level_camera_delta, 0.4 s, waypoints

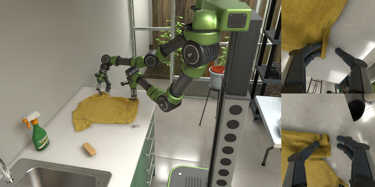R -312 832 1499, 0 100 0, 63 0 78, 45, tips 0 -32 146, 12 30 147, -12 31 147. L -86 833 1402, 0 100 0, -8 0 100, 36, tips 0 27 145, 12 -26 147, -12 -26 146. Base. Camera 994, -2 50 87, 100 5 0

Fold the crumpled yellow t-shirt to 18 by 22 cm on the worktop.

R498504498500499500478t500516496i500488498m500488498 L500502498500500500481t500486497i500511497m500511498 B499500500
